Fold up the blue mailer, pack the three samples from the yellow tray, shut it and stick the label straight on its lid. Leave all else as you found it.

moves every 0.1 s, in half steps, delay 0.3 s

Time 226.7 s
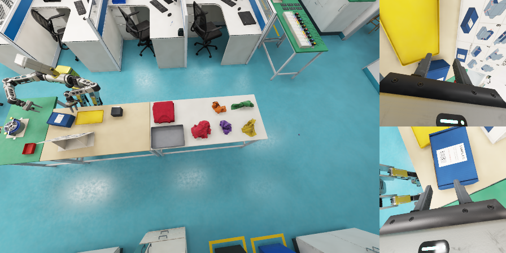C569 R069871451561579490484500401050e000830519 L168872446490581442487441420050e240832504

done
